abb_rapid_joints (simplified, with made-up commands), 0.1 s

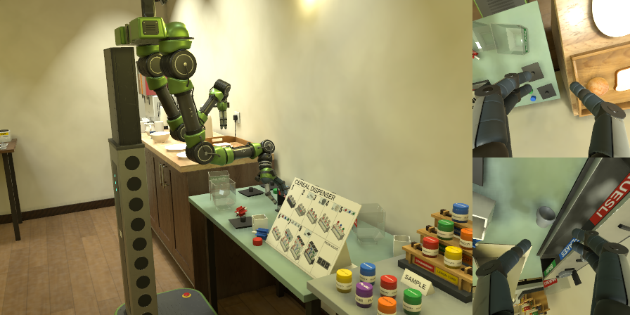R joints -8 6 84 -30 -110 -16, 517 -258 868, 36 -27 -89, 86 48 20, 64, tips 0 -41 145, 12 40 147, -12 40 147. L joints 11 16 120 -36 -108 -140, 505 367 1131, 0 0 -100, 32 95 0, 59, tips 0 38 145, 12 -38 146, -12 -38 147. Torso joints 745. Base. Camera -431 -1948 1494, 39 89 -22, 91 -41 -4
T_ROB_R: MoveAbsJ [-7.7,6.0,84.4,-30.0,-110.1,-16.0], v10, fine, tool0;
T_ROB_R: g_MoveTo 64.0;
T_ROB_R: Set_thumb [0.0,-41.3,145.4];
T_ROB_R: Set_index [11.5,39.8,146.8];
T_ROB_R: Set_middle [-11.5,39.9,146.7];
T_ROB_L: MoveAbsJ [11.1,16.0,119.6,-36.2,-108.5,-140.1], v10, fine, tool0;
T_ROB_L: g_MoveTo 59.4;
T_ROB_L: Set_thumb [0.0,38.3,144.9];
T_ROB_L: Set_index [11.5,-38.3,146.4];
T_ROB_L: Set_middle [-11.5,-38.0,146.7];
Set_torso [745.2];
Set_base [0.0,0.0,0.0];

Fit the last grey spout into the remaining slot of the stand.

T_ROB_R: MoveAbsJ [-7.9,7.4,80.6,-26.5,-110.8,-1.5], v200, fine, tool0;
T_ROB_R: g_MoveTo 63.9;
T_ROB_R: Set_thumb [0.0,-41.6,145.2];
T_ROB_R: Set_index [11.5,40.0,146.7];
T_ROB_R: Set_middle [-11.5,40.0,146.6];
T_ROB_L: g_MoveTo 59.5;
T_ROB_L: Set_thumb [0.0,38.6,145.0];
T_ROB_L: Set_middle [-11.5,-37.9,146.2];
Set_base [0.0,-0.1,0.0];
